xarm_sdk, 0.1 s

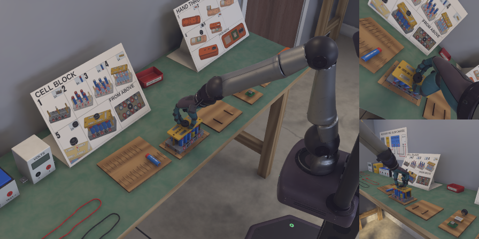R 535 75 94, -1 1 -100, 98 -18 -1, 35, tips 15 22 124, 24 72 125, 6 72 125, -10 40 66, -22 39 60. Base. Camera 24 1193 1235, 32 -67 -68, -89 -45 2
arm.set_servo_cartesian([535.0, 74.8, 94.4, -179.3, -0.5, 79.6])
arm.set_gripper_position(314)
arm.move_thumb(15.0, 21.6, 124.2)
arm.move_index(23.8, 72.1, 125.1)
arm.move_middle(5.8, 72.2, 125.0)
arm.move_ring(-10.1, 40.1, 65.8)
arm.move_little(-21.7, 38.7, 59.8)
base.move(0.0, 0.0, 0.0)

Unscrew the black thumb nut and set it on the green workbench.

arm.set_servo_cartesian([536.8, 74.5, 95.3, -179.7, 0.0, 56.9])
arm.set_gripper_position(315)
arm.move_thumb(15.0, 21.8, 124.2)
arm.move_index(23.8, 72.2, 125.2)
arm.move_middle(5.8, 71.4, 124.9)
arm.move_ring(-10.1, 40.0, 65.8)
arm.move_little(-21.4, 38.6, 59.8)
